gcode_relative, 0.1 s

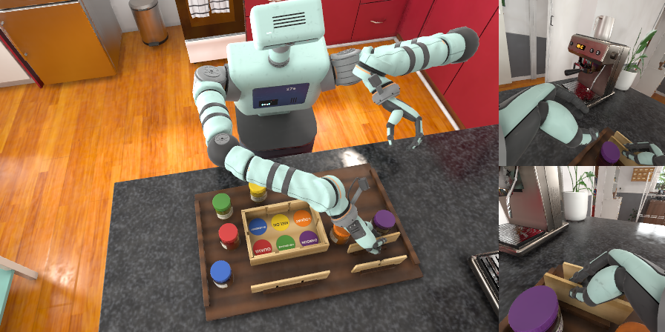R 674 171 77, -6 68 -73, 100 8 0, 0, tips 12 31 104, 22 42 106, 3 44 105. L 506 232 244, 79 -29 -54, -35 -94 0, 27, tips 13 -20 104, 18 -59 105, 3 -59 105. Base. Camera 928 -144 856, -56 1 -83, 10 99 -5

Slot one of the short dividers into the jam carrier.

T1 G91 G1 X0.2 Y-0.8 Z18.7 A0.0 B-0.4 C-0.5 S0.1
T2 G91 G1 X0.0 Y0.0 Z0.0 A0.0 B0.0 C0.0 S27.0
